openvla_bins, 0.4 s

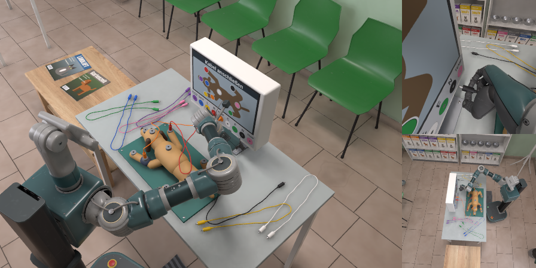R 148 35 1461, 31 19 93, 66 66 -36, 1, tips 18 37 106, 18 60 108, 6 45 63, -10 43 56, -22 42 51. Base. Camera 1209, 0 -67 -74

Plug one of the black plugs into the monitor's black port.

133 124 134 122 122 131 0 128 128 128 128 128 128 128 128 128 128 128 128 128 128 128 128 128 128
